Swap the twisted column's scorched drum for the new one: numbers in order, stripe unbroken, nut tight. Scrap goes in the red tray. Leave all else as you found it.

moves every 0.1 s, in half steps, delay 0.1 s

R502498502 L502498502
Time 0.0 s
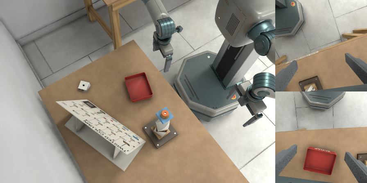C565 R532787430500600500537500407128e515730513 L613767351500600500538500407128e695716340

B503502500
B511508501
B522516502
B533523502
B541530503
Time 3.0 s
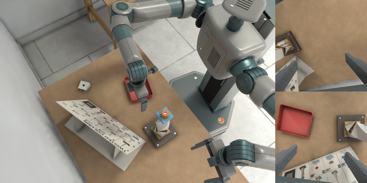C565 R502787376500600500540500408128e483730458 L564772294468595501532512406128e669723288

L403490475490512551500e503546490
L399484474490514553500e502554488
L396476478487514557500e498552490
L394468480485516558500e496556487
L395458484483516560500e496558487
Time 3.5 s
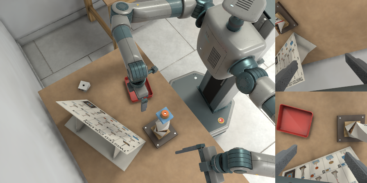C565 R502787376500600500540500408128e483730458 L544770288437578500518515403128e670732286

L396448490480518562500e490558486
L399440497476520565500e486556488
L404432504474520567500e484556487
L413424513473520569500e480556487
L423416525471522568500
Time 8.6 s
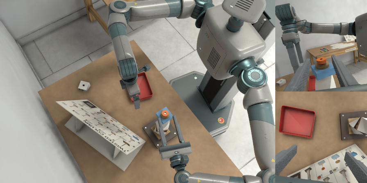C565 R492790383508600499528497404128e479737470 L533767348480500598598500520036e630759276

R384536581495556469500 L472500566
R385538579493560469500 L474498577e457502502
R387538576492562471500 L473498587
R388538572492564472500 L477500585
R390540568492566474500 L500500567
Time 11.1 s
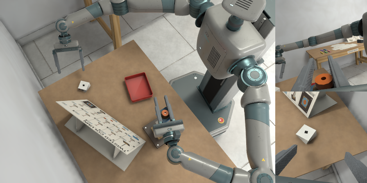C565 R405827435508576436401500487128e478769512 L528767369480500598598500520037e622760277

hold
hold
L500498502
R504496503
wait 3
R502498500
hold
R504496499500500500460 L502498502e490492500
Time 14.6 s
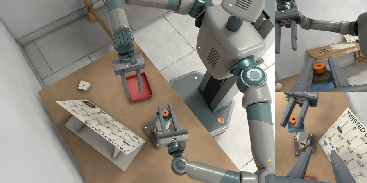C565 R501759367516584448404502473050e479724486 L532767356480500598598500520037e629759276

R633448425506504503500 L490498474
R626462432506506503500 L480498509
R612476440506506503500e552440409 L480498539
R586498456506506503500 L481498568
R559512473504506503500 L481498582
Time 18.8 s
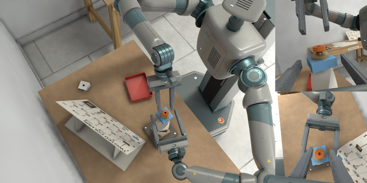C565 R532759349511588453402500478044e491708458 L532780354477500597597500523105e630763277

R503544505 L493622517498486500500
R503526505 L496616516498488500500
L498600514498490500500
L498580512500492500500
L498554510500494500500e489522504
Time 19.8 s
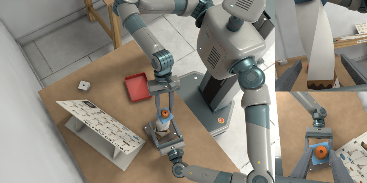C565 R532768350511588454402500478044e489712458 L530810357466500594594500534105e628774278

R502498502500500500494 L502498502500500500494
hold
R502498502500500500494
L502498502500500500494
R502498502498500502494
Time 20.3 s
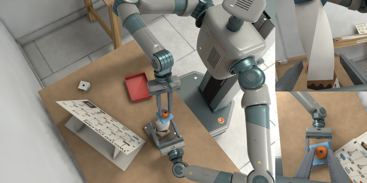C565 R533768350511588454402500478033e489712458 L530810357466500594594500534099e628774278

L502498502500500500494
R501498504500500500494
R501498504500500500500 L500498502500500500494
hold
R502498502 L500498502500500500494
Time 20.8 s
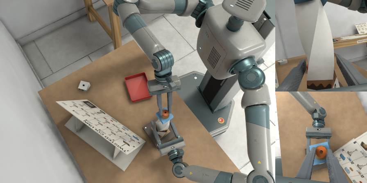C565 R533768350510588454402500478029e489712458 L530810357466500594594500534081e628774278

hold
L502498502498500500494
hold
L502498502500500500494
L501498504500500500500
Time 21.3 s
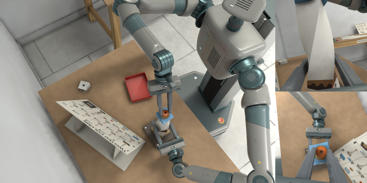C565 R533768350510588454402500478029e489712458 L530811357466500594594500534069e628774278

L501498504500500500494
hold
L501498504500500500494
hold
L501498504500500500494
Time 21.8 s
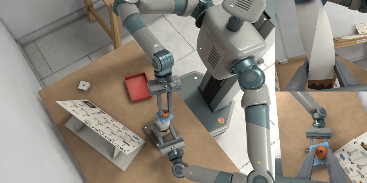C565 R533768350510588454402500478029e489712458 L530811357466500594594500534055e628774278

hold
L503498505500500500494
hold
L503498505500500500494
R501496504
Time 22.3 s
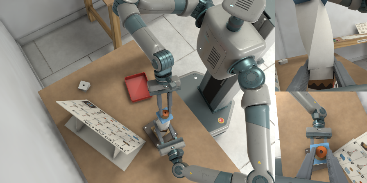C565 R533768350510588454402500478029e489712458 L530811357466500594594500534051e628774278

R501490504 L501498504
R501482504 L501498504500500500494
R502474502
R502472502
R502472502 L502498502500500500504
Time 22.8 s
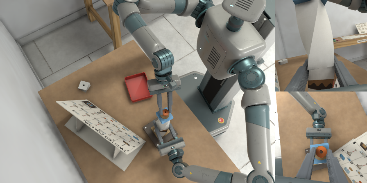C565 R533765350510588454402500478029e490711458 L530811357466500594594500534055e628774278

R502474502
R502480502
L502498502500500500504
hold
hold
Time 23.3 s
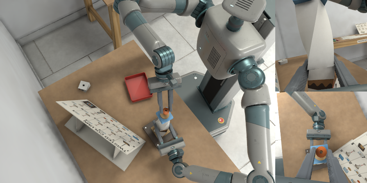C565 R533762350510588454402500478029e490709458 L530811357466500594594500534056e628774278

hold
R497510520500506498500
R492518539500514498500
R489508573503524496500
R489496599503532494500
R483520611503534494500e484480591 L502494502
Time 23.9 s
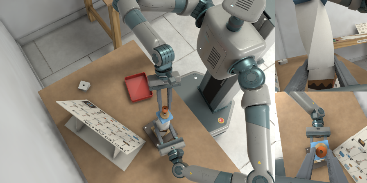C565 R532764354508588453401501484029e489709462 L530811357466500594594500534056e628774278

R478562606503532494500 L502492502500502500500
R471608583503524496500 L504492503500508500500
R471636558502516498500 L505492505500516500500
R470650538502510500500 L505494505500518500500
R472656524500506502500e469590501 L505496505500516500500
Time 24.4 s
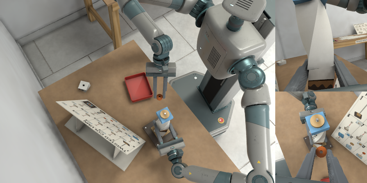C565 R527777373502588453400504504029e484711478 L530810357469500595595500531056e627774278

R473658516500504502500 L504496503500510500500
R476658512499502504500
R476656509e475614494
R475654504497500504500e481618493
R477644503497500504500e487610494
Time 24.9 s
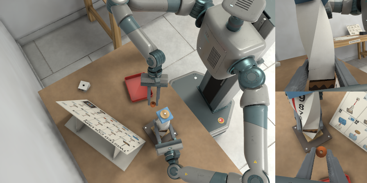C565 R521812376499589454400503507029e477736477 L531810357476500597597500524056e623775279

R482628501e490598497
R488600502497500504500 L500496502500494500500
R492574501 L498496502500488500500
R498554502 L498496502500482500500
R500540502500498502500 L498496500500480500500
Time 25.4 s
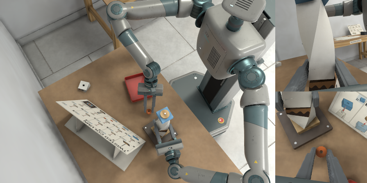C565 R517833375498588453400501507029e476750477 L530809357474500596596500526056e625774279

R502526502 L498494500
L498492502500492500500
L500480502
L500468502
L502450502
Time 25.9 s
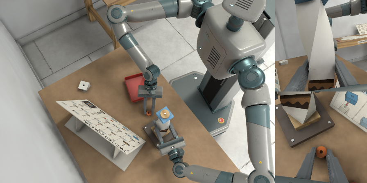C565 R517839375497588453400500506029e476755476 L530808357465500594594500535056e630773278

L501436504
L501424504
L502416502e513464494
L502416502
L502420502
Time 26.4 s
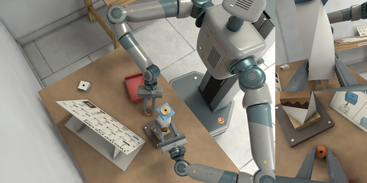C565 R517839375497588453400500506029e476755476 L530796357465500594594500535056e632769277

L500434502
L500448502
L501466504
hold
L502492502
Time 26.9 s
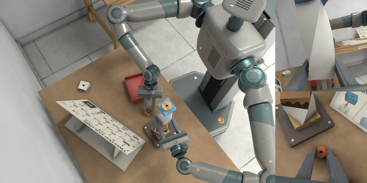C565 R517839375497588453400500506029e476755476 L530783357465500594594500535056e634764277

hold
hold
hold
R502498502500500500536
hold
hold
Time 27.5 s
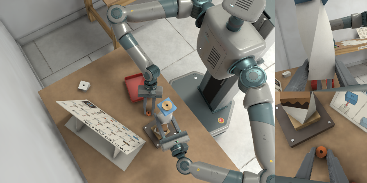C565 R517839375497588453400500506046e476755476 L530783357465500594594500535056e634764277

hold
L501492504
R500498502 L501480504
L502464502
L502448502
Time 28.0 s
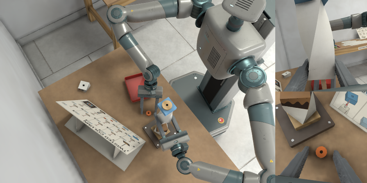C565 R517839375497588453400500506065e476755476 L530781357465500594594499535056e635763277

R502486502 L502434502
R502464502e500470500 L501422504e504488499
R507434497496500499500e500452502 L500418502e500474498
R517404484490496500500e502438502 L500422502e502472498
R535382467484492502500e503438496 L503430494e500470500
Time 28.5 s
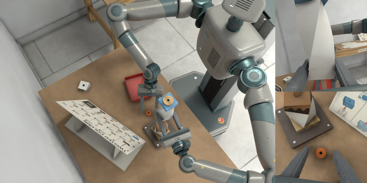C565 R518831375498587451400500506065e476748477 L530767357465500594594500535056e636759276

R554370450478488501500e507442483 L507448483
R567376435474486500500e511454467 L509464467
R570392424474484500500 L513478455
R558424426478486499500 L514486448
R540466435484490500500 L517492442
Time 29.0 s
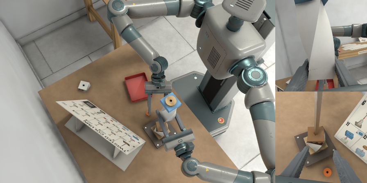C565 R528810363501579439400500498065e478740473 L531760351465500594594500535056e638756276

R521494455488494498500 L516496434
R510506475 L519498426
L520498424
L521496428
L518496438
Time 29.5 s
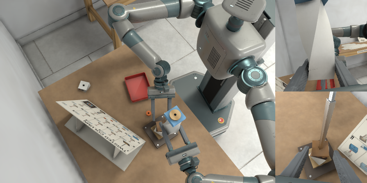C565 R532808355504575434400500494065e479743467 L535759335465500594594500535056e643756277

L513498451
L509498467
L507498483
hold
L502498500
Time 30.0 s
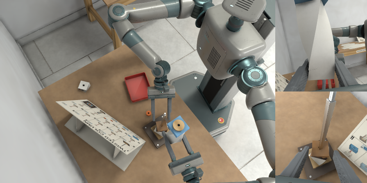C565 R532808355504575434400501494065e479743467 L537759328465500594594500535056e644756277

hold
R502498502
R502500500
R503510492
R505522483500498502500e506512477
R507534471
R507542465
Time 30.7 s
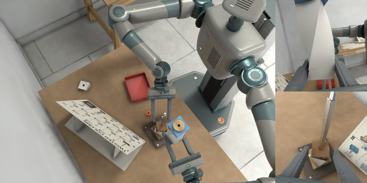C565 R532809354504575434400500494065e479744466 L536759328465500594594500535056e644756277

R505540466500498500500
R504534472500498500500
R503520482
hold
hold
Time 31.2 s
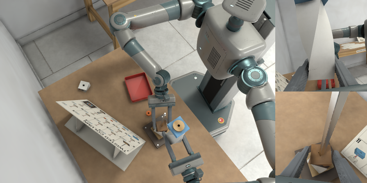C565 R533817348505576435400500492065e480750459 L536759328465500594594500535056e644755277

hold
hold
R502498502500500500494
hold
R502498502500500500494
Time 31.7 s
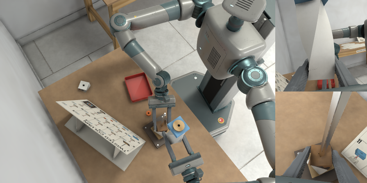C565 R533817347505576435400500492059e481750459 L536759328465500594594500535056e644755277

hold
R501498504500500500494
hold
R501486504500500500494
R501462504e502468498
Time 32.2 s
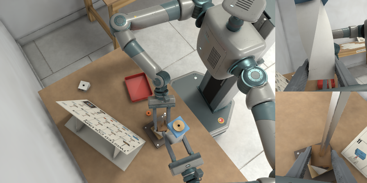C565 R533817347505576435400500492051e481750459 L536759328465500594594500535056e644755277

R504430503498500500494e501442504
R502400502
R502384502
R502372502500500500504e513400510
R501368504e517398511
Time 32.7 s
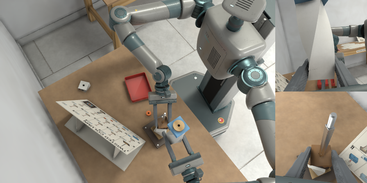C565 R533802347505575434400500492053e481740460 L536759328465500594594500535056e644755277

R501366504500500500504e518400515
R501366504500500500500
R501366504500500500504
R503366505
R504366503
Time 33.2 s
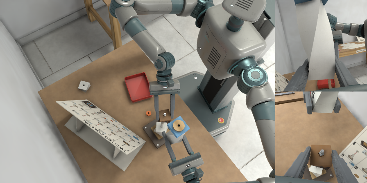C565 R533773347505575435400500493055e485717464 L536759328465500594594500535056e644755277

R498390524500498500500e513444532
R489434559500496498500e497472562
R477488596502494498500
R466538616502494498500
R461572623502494498500
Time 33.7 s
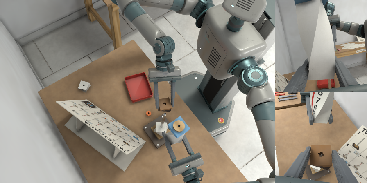C565 R531761356506576435400500491055e486710473 L537759328465500594594500535056e644756277

R459592621
R458602617502496498500e470576619
R456606613502496498504e478580618
R455608610
R453610608
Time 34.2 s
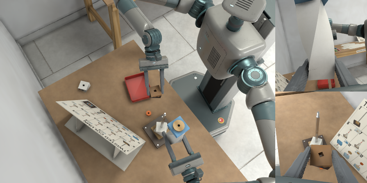C565 R522779380509576436401501487056e479724497 L536759328465500594594500535056e644756277

R450612604500498500500
R448614601e510590621
R447616595500498502500e519582616
R447618593e526578609 Le496496499
R449618583e527576599
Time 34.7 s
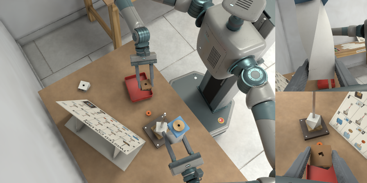C565 R512802400510576436401501486056e479742522 L536759328465500594594500535056e644755277

R455610572500500502500e528566583
R463598557
R476578539498500502500
R486552522
R494530511
